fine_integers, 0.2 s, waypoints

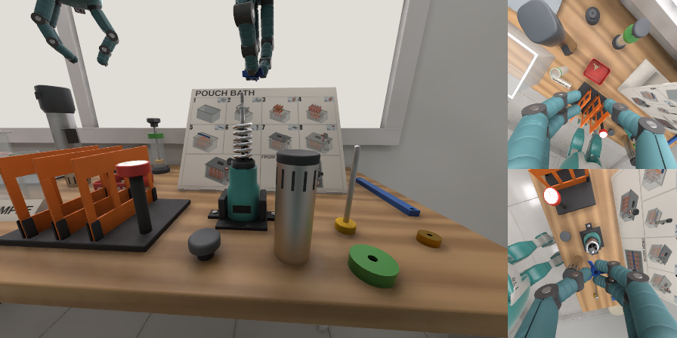R 456 -63 247, 0 0 -100, 90 -43 0, 1, tips 0 -9 145, 12 11 147, -12 8 146. L 641 257 303, 0 -1 -100, 38 -93 1, 32, tips 0 25 146, 12 -24 147, -12 -24 146. Base. Camera 188 -16 165, 95 -17 -26, -17 -98 0
45566,-6335,24666,26502,16817,27,150,0,-929,14545,1152,1100,14730,-1152,761,14636,64134,25655,30256,30760,6013,19,3224,0,2507,14579,1152,-2416,14666,-1151,-2438,14646,0,0,0

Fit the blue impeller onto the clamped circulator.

45882,-5075,23746,26500,16821,15,0,0,-336,14316,1152,477,14514,-1151,438,14518,64139,25662,30250,30760,6013,19,3259,0,2517,14498,1152,-2481,14633,-1152,-2411,14647,-18,-14,0
